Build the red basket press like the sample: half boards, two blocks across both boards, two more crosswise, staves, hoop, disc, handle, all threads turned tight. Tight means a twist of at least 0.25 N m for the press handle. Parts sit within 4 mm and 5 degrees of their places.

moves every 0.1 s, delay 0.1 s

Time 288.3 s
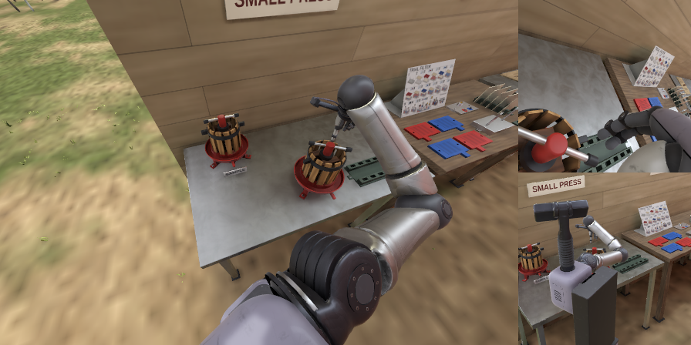C553 R561592361499600500564500576061t513503605i520576605m506576606r492534556e584587289 E460552

hold
hold
hold
hold
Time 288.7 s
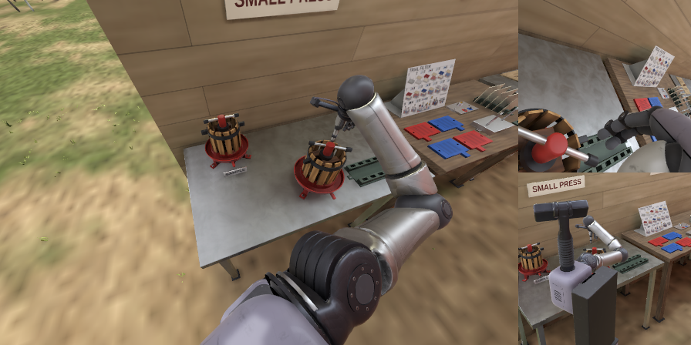C553 R561592361499600500564500576061t513503605i520576605m506576606r492534556e584587289 E460552

done
